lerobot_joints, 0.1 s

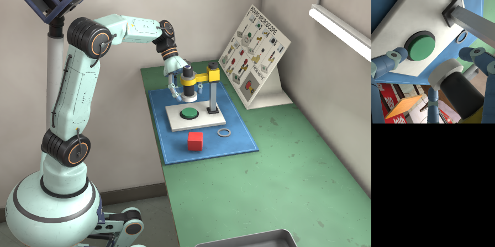R joints -39 4 98 -46 87 123, 418 107 93, 21 -61 -76, 23 -72 65, 83, tips 0 -50 147, 43 25 147, -43 25 147. Torso joints 57. Base. Camera 160 -1113 852, 16 80 -58, 97 -22 -3
{"j1.pos": -39.4, "j2.pos": 4.3, "j3.pos": 98.5, "j4.pos": -46.1, "j5.pos": 86.5, "j6.pos": 123.0, "grip.pos": 59, "thumb_x.pos": 0.0, "thumb_y.pos": -49.5, "thumb_z.pos": 146.7, "index_x.pos": 42.8, "index_y.pos": 25.2, "index_z.pos": 147.0, "middle_x.pos": -43.0, "middle_y.pos": 25.0, "middle_z.pos": 146.6, "t1.pos": 57.3, "forward.pos": 0.0, "left.pos": 0.0, "turn_left.pos": 0.0}

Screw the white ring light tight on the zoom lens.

{"j1.pos": -39.2, "j2.pos": 4.1, "j3.pos": 98.5, "j4.pos": -46.2, "j5.pos": 86.4, "j6.pos": 122.6, "grip.pos": 42, "thumb_x.pos": 0.0, "thumb_y.pos": -37.5, "thumb_z.pos": 146.7, "index_x.pos": 32.8, "index_y.pos": 19.2, "index_z.pos": 147.0, "middle_x.pos": -33.0, "middle_y.pos": 19.0, "middle_z.pos": 146.6, "t1.pos": 57.3, "forward.pos": 0.0, "left.pos": 0.0, "turn_left.pos": 0.0}
